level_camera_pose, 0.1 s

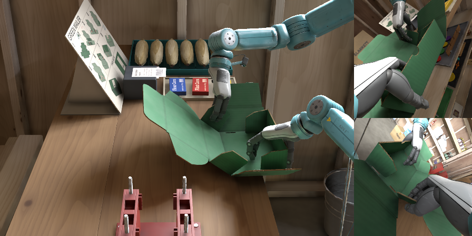R 116 718 1317, -23 97 -2, 7 0 -100, 14, tips 15 31 124, 21 61 125, 4 61 125. L 257 762 1146, -9 99 4, 89 10 -44, 83, tips 16 4 125, 21 -95 125, 4 -94 124. Base. Camera 772, 0 48 88, 100 0 0
R529679579477597498507500400014t500500500i500500500m500500500 L564690536491599504589510456083t500500500i500500500m500500500 B500500500

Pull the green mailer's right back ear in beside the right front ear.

R529681579477597498507500400007t500502500i500496500m500495500 L565693536494600503589507456082m500503502
